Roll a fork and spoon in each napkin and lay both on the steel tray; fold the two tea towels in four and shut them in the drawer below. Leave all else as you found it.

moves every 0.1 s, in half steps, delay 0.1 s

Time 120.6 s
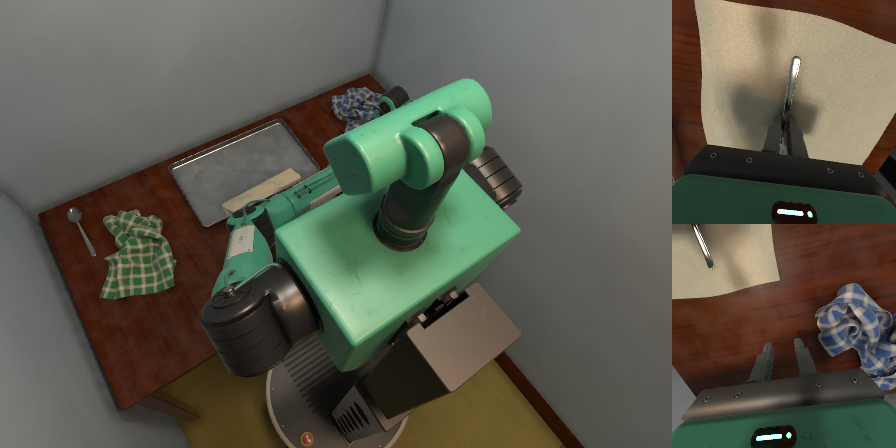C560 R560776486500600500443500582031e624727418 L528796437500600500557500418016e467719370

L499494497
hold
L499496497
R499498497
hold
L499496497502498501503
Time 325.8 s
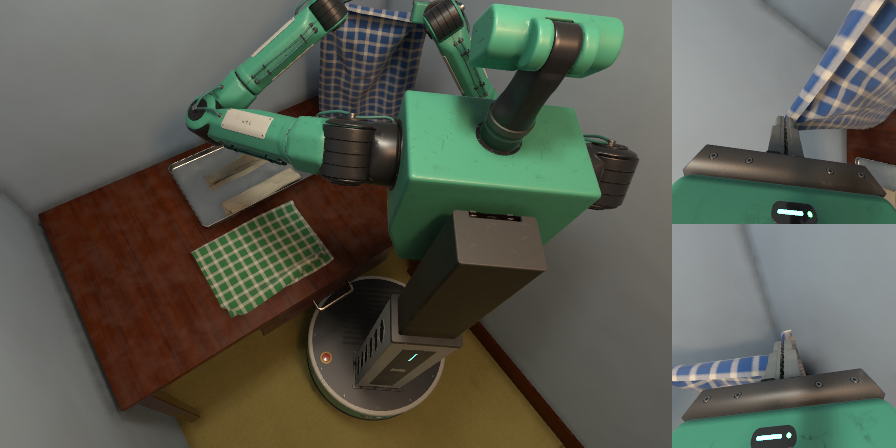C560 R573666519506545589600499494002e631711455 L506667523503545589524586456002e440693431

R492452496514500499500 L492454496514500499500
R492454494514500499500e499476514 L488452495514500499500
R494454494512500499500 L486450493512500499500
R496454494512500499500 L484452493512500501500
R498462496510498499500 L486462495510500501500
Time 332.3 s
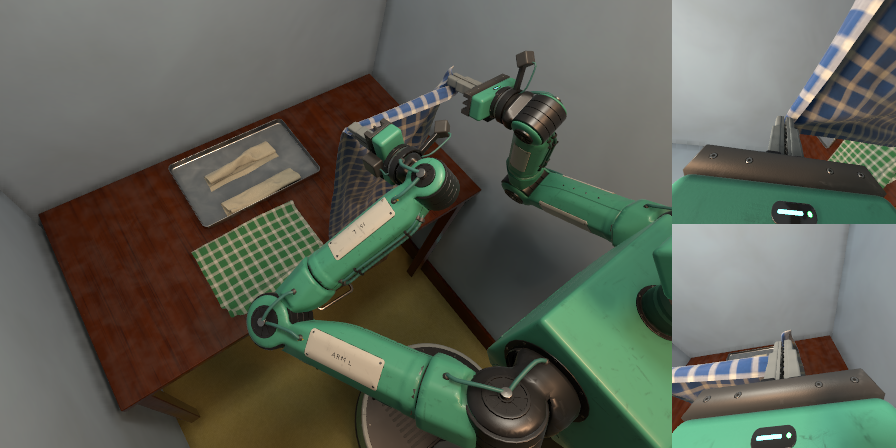C560 R574650432446531578582499557002e643713412 L518650394445531578538592490002e489691309

R544498521 L546498522
R546498522 L546496522
R543500523 L544498524
R539498520 L541498521
R530496513 L531498515
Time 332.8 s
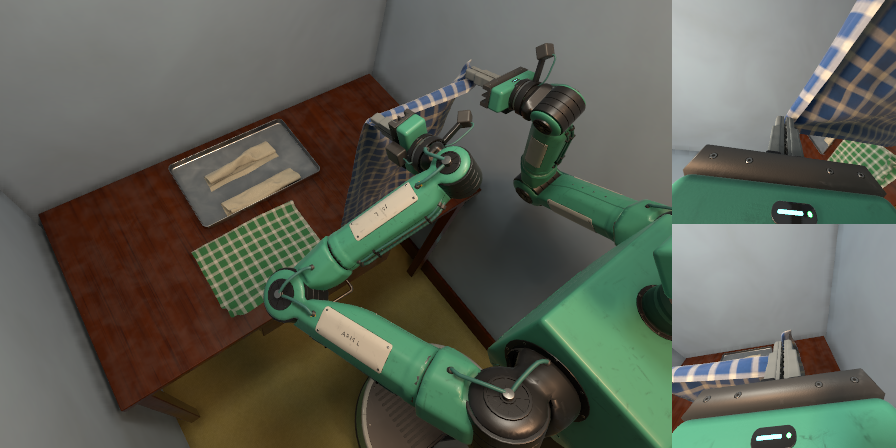C560 R585650439446531578582500557002e653715413 L529650401446531578538592490002e495690320

R520498507 L520498509
R509498501 L509498501
R501498498
hold
hold
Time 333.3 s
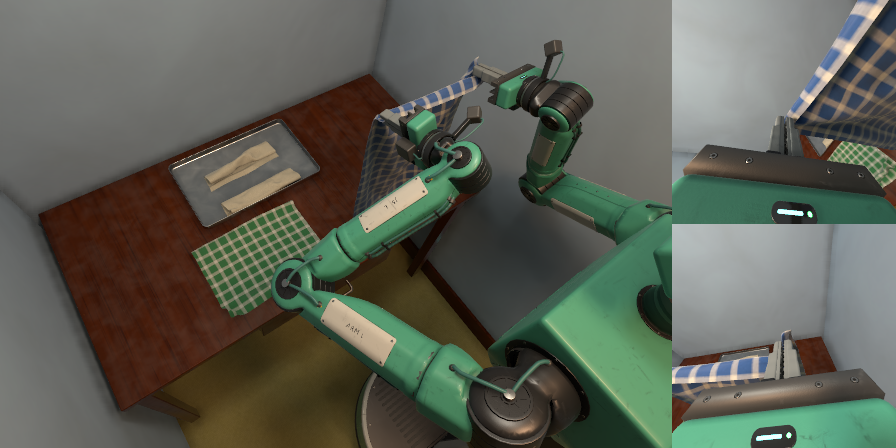C560 R588650441446531578582500557002e657716413 L533650403446531578538592490002e499689325

hold
hold
L499500494
hold
L499498494
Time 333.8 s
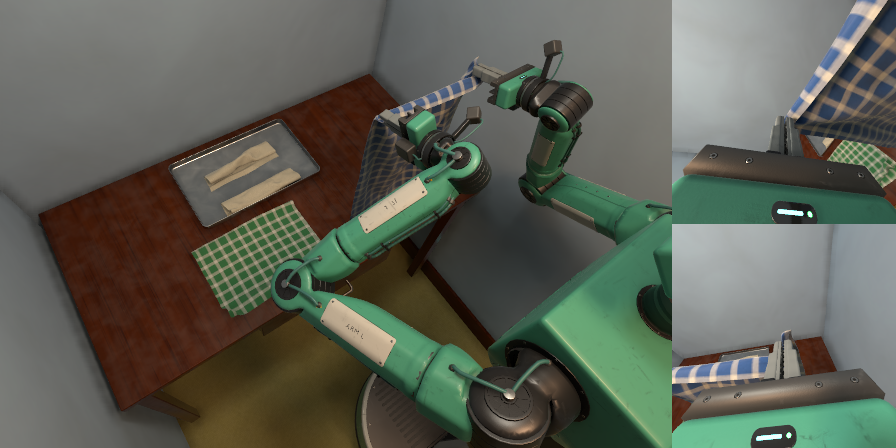C560 R588650441446531578582500557002e657716413 L533650403446531578538592490002e498689324

hold
hold
hold
hold
hold
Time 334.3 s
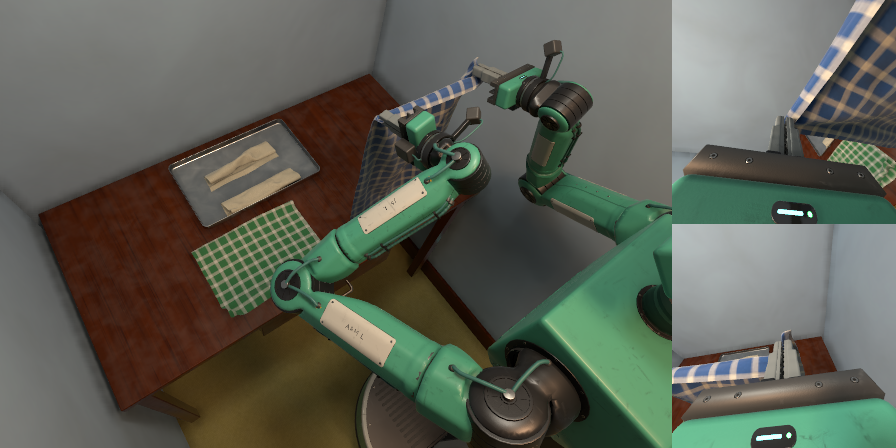C560 R588650441446531578582500557002e657716413 L533650402446531578538592490002e498689324

hold
hold
hold
hold
hold
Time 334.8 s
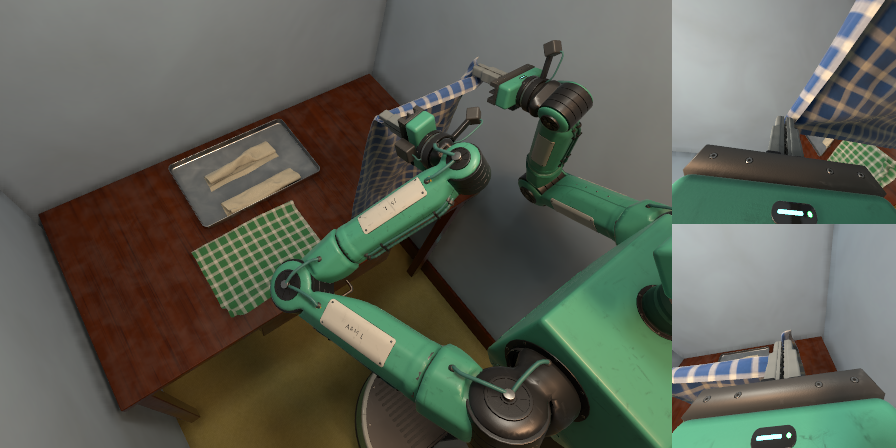C560 R588650441446531578582500557002e657716413 L533650402446531578538592490002e498689324

hold
hold
hold
hold
hold
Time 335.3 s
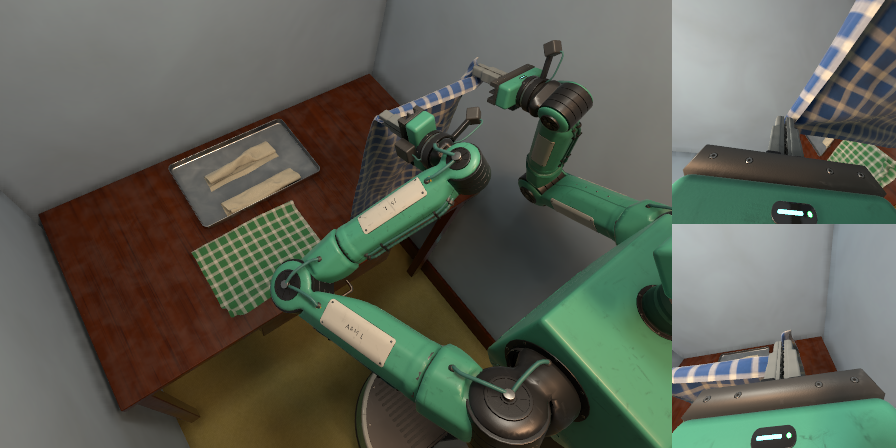C560 R588650441446531578582500557002e657716413 L533650402446531578538592490002e498689324

hold
hold
hold
hold
hold
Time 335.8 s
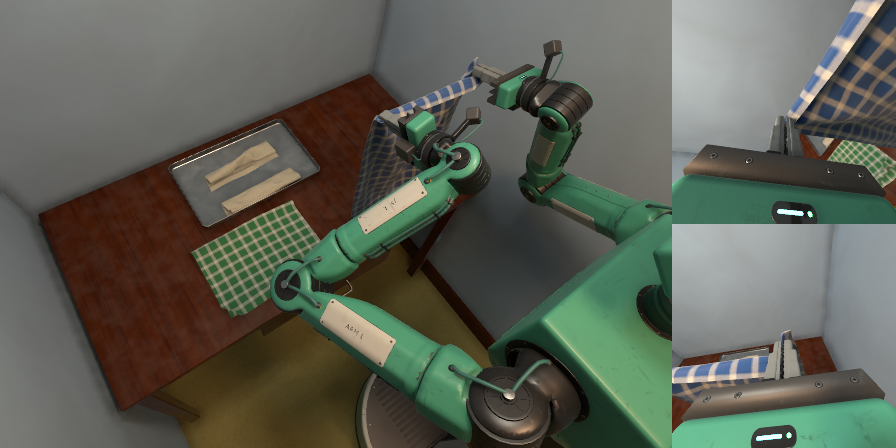C560 R588650441446531578582500557002e657716413 L533650402446531578538592490002e498689324

hold
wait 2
B496500500
B484501500
B472501500
B468501500
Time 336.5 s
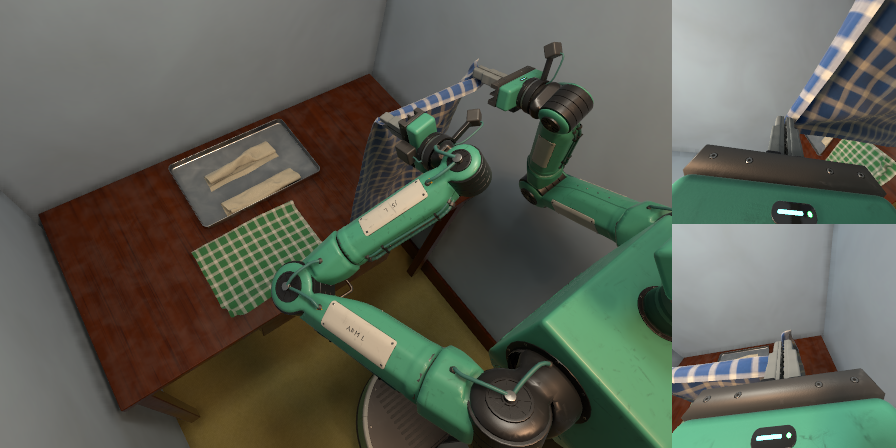C560 R589651439446532578582500557002e658716411 L534651401446532578539592490002e500689322

B477501500
hold
hold
hold
R497502505499500502500
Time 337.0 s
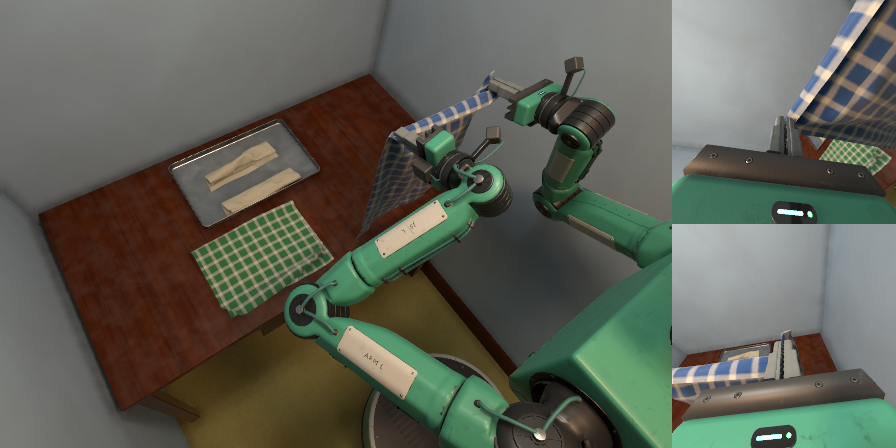C560 R593651432446532578582499557002e663716403 L538651394446532578539592490002e504689314

hold
hold
hold
hold
hold
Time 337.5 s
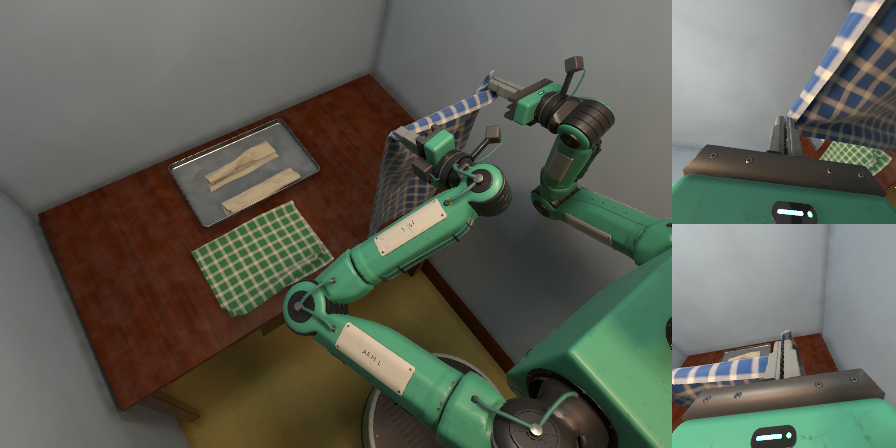C560 R595650431446531578582500557002e663716404 L539650392446531578538592490002e504689315

hold
hold
hold
hold
hold
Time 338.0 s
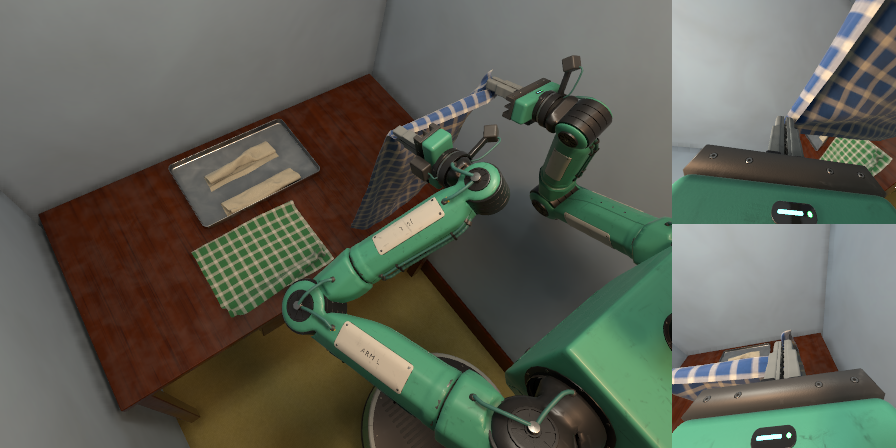C560 R594650431446531578582500557002e663716404 L539650393446531578538592490002e504689314

hold
hold
hold
hold
hold
